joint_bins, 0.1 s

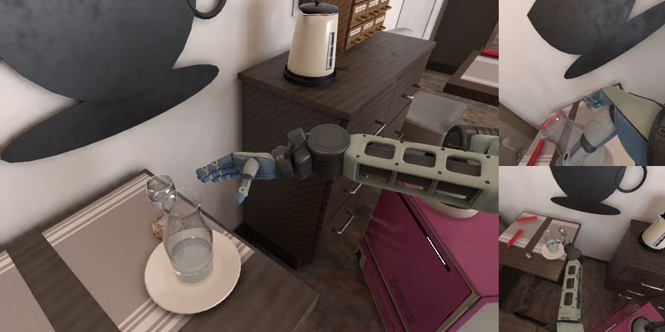R joints -74 65 -91 106 139 34 7, 999 180 203, 75 62 -23, 62 -78 -8, 81, tips 13 -16 101, 18 93 103, 3 95 102, -10 96 99, -24 93 82. Camera 975 587 585, -6 -77 -64, -100 7 1

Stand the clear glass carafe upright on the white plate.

125 124 124 134 125 131 125 255 128 128 128 128 128 128 128 128 128 128 128 128 128 128 128
